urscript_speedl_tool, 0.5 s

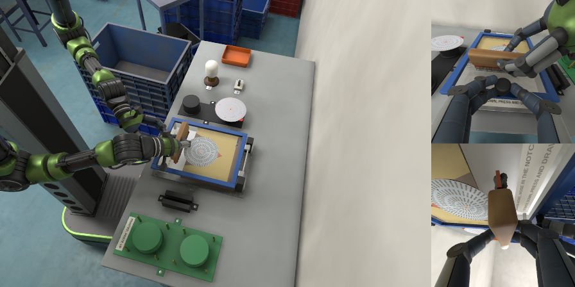R -108 833 548, 25 72 65, -96 14 22, 15, tips 0 -16 144, 12 17 145, -12 17 146. L -175 840 570, 84 49 -22, -25 0 -97, 17, tips 0 19 145, 12 -17 146, -12 -14 145. Base. Camera 1761, 2 84 54, 100 -3 0

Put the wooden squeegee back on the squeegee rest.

speedl(in_tool([0.016, -0.017, -0.104, 0.23, 0.01, 0.30]), a=5) # right
rq_move(254) # right
set_thumb([0.000, 0.000, 0.000]) # right
set_index([0.000, 0.000, 0.000]) # right
set_middle([0.000, 0.000, 0.000]) # right
speedl(in_tool([0.000, 0.000, 0.000, 0.00, 0.00, 0.00]), a=5) # left
rq_move(251) # left
set_thumb([0.000, 0.000, 0.000]) # left
set_index([0.000, 0.003, -0.002]) # left
set_middle([0.000, -0.002, 0.001]) # left
set_base([0.000, 0.000, 0.000])
